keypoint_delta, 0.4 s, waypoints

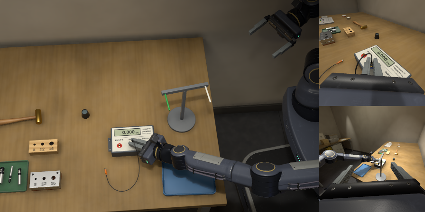R 369 1231 928, -79 22 -57, -59 -1 81, 110. L -89 1555 695, -79 42 45, 52 7 85, 8. Camera 2423, 1 88 48, 100 -1 0

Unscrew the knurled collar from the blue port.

R499500501 L513499560457496379489503387
